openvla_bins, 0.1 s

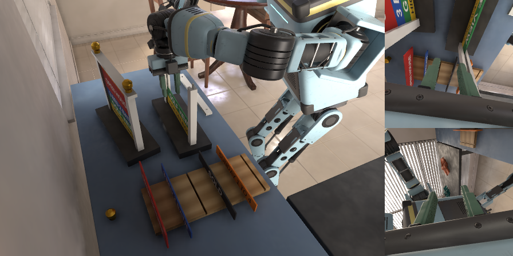R 27 -368 973, 51 82 -27, -30 46 84, 44. L -69 -119 852, 4 80 60, 92 -26 29, 33. Base. Camera 761, 0 -72 -70

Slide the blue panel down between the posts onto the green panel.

128 128 128 128 128 128 103 129 139 115 128 128 128 76 128 128 128
